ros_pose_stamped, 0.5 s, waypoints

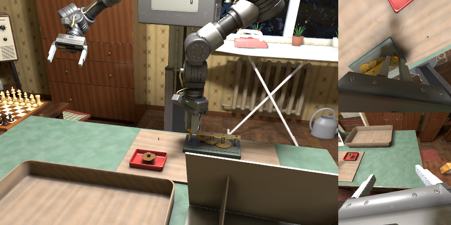R 457 -345 257, 78 19 -60, 33 -94 13, 110. L 503 198 86, 0 0 -100, -62 -79 0, 24. Base. Camera 1345 394 539, -86 -29 -42, -33 94 3
right_pose: {position: {x: 0.4571, y: -0.3449, z: 0.2570}, orientation: {x: -0.877, y: -0.177, z: -0.447, w: 0.018}}
right_gripper: {position: 0.1100}
left_pose: {position: {x: 0.5034, y: 0.1985, z: 0.0861}, orientation: {x: 0.945, y: -0.327, z: -0.001, w: 0.000}}
left_gripper: {position: 0.0244}
base: {forward: 0.0000, left: 0.0000, turn_left: 0.000}

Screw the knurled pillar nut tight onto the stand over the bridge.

right_pose: {position: {x: 0.4573, y: -0.3449, z: 0.2571}, orientation: {x: -0.877, y: -0.177, z: -0.447, w: 0.018}}
left_pose: {position: {x: 0.5034, y: 0.1984, z: 0.0862}, orientation: {x: 0.947, y: -0.321, z: -0.002, w: 0.000}}
left_gripper: {position: 0.0443}
base: {forward: 0.0002, left: 0.0000, turn_left: 0.000}
